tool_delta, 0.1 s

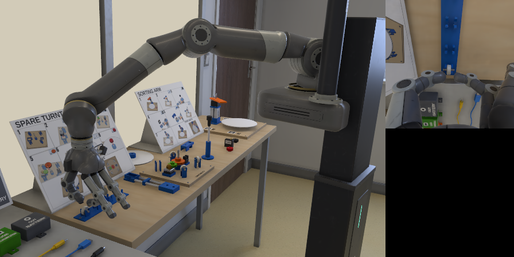R -301 512 998, 0 100 0, 88 0 -47, 16, tips 0 -20 158, 30 124 157, 0 19 160, -30 125 157. Base. Camera 1356, 1 27 96, 100 -3 0

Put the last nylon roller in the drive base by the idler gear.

R501499510500500500500t500500500i500500500m500500500r500500501 B500500500
